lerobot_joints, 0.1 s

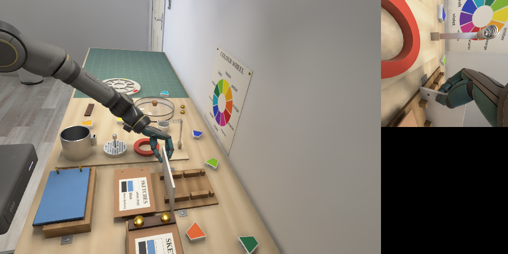R joints -14 34 4 99 -87 45 66, 589 20 863, 10 -68 -73, 99 7 7, 1, tips 13 31 104, 17 44 106, 3 44 106. Torso joints 468. Base. Camera 469 -517 1350, 28 79 -54, 96 -26 13
{"j1.pos": -14.3, "j2.pos": 34.0, "j3.pos": 4.3, "j4.pos": 99.1, "j5.pos": -87.3, "j6.pos": 44.9, "j7.pos": 66.5, "grip.pos": 1, "thumb_x.pos": 12.9, "thumb_y.pos": 30.6, "thumb_z.pos": 104.2, "index_x.pos": 17.5, "index_y.pos": 44.3, "index_z.pos": 105.6, "middle_x.pos": 3.2, "middle_y.pos": 44.4, "middle_z.pos": 105.5, "t1.pos": 468.5, "forward.pos": 0.0, "left.pos": 0.0, "turn_left.pos": 0.0}

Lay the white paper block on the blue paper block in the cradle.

{"j1.pos": -14.0, "j2.pos": 32.3, "j3.pos": 4.8, "j4.pos": 98.9, "j5.pos": -85.4, "j6.pos": 45.2, "j7.pos": 63.8, "grip.pos": 0, "thumb_x.pos": 15.9, "thumb_y.pos": 56.4, "thumb_z.pos": 90.7, "index_x.pos": 16.2, "index_y.pos": 26.6, "index_z.pos": 95.8, "middle_x.pos": 4.1, "middle_y.pos": 35.6, "middle_z.pos": 99.6, "t1.pos": 468.5, "forward.pos": -0.1, "left.pos": 0.0, "turn_left.pos": 0.0}
